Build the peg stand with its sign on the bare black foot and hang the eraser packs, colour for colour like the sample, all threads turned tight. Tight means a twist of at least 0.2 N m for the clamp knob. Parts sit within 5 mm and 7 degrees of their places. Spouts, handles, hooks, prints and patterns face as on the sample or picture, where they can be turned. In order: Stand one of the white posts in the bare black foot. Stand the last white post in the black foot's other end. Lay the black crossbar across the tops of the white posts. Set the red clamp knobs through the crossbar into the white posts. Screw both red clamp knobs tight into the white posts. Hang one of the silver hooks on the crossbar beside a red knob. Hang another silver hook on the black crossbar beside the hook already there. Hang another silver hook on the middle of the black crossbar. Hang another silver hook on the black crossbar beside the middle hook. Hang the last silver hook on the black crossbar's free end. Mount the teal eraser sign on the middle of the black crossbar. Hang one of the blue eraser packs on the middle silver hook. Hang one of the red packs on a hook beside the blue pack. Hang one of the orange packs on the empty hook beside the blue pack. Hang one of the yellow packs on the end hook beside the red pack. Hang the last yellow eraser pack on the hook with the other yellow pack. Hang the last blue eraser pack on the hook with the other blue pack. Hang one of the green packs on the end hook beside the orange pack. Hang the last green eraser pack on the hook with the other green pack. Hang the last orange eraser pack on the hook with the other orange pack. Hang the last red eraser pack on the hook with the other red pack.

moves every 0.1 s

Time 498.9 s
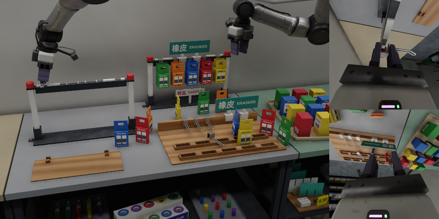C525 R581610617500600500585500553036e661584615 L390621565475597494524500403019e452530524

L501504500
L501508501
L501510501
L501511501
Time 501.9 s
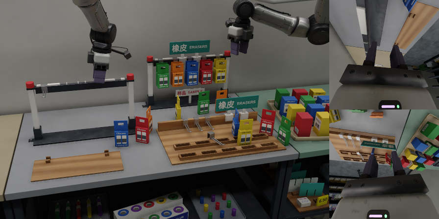C525 R581610617500600500585500553036e661584615 L445622566484599497524501403035e450521507

L567511506500500495500
L566513509500500496500
L565514510501500496500
L565515512501500496500e505521526
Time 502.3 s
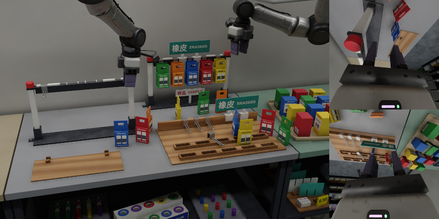C525 R581610617500600500585500553036e661584615 L473628569490599498524500403035e452527513

L564516513501500496500e508524532
L563517515501500496500
L562518516501500496500
L561521518501500497500
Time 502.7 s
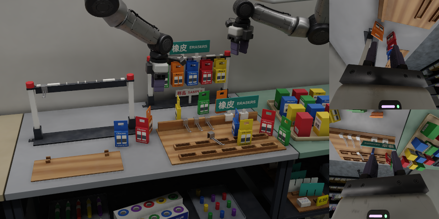C525 R581610617500600500585500553036e661584615 L500635576495600499524500403035e456539526

L558526519501500497500
L553534517500501497500
L545543515500500497500
L533548511501500498500e532534523
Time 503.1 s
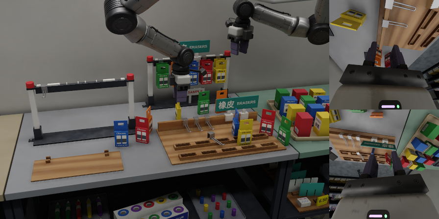C525 R581610617500600500585500553036e661584615 L521651583499600499524499403035e468555540

L521549506
L510542503
L504530501500500499500
L500516500
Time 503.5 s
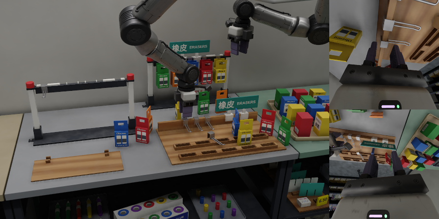C525 R581610617500600500585500553036e661584615 L525667584500600500523500403035e479566545

L499506500
hold
hold
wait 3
L499499500
